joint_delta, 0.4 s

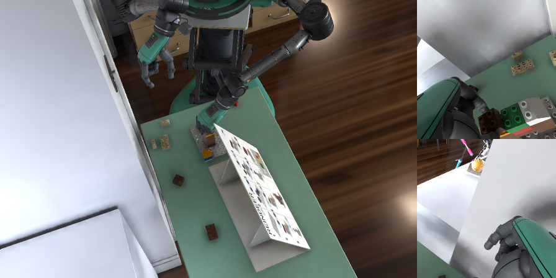R joints 121 1 -62 52 45 -114 90, 633 -36 485, 21 16 -97, 61 -79 0, 29, tips 15 16 124, 15 77 125, 7 44 74, -10 40 66, -21 39 59. L joints 113 42 -117 101 93 -32 8, 547 57 114, -2 -3 -100, -63 78 -2, 14, tips 15 -26 124, 15 -66 125, 7 -45 62, -10 -43 56, -22 -42 51. Torso joints 186. Base. Camera 1466 322 1546, -52 -15 -84, -15 98 -8

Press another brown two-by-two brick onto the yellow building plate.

R500501500501500500500499t500500500i500501500m500500500r500500500l500500499 L472507538476577477349486t505461483i507536482m500500500r500500500l500500500 B500500500
